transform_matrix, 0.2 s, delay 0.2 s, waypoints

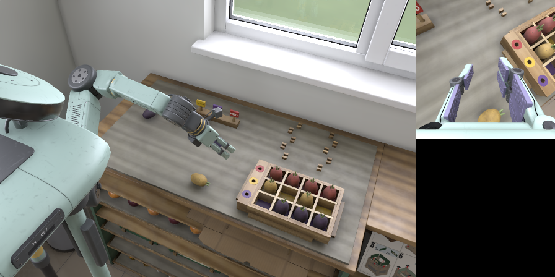R 593 -278 114, 44 -39 -81, -55 -83 10, 44. Base. Camera -210 -618 1014, 64 31 -70, 44 -90 0
matrix: 0.711 -0.550 0.438 0.593 -0.399 -0.829 -0.393 -0.278 0.579 0.105 -0.809 0.114; gripper: 0.044
base: 0.000 0.000 0.000

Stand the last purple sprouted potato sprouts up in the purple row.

matrix: 0.785 -0.502 0.362 0.615 -0.412 -0.860 -0.300 -0.228 0.462 0.087 -0.883 0.110
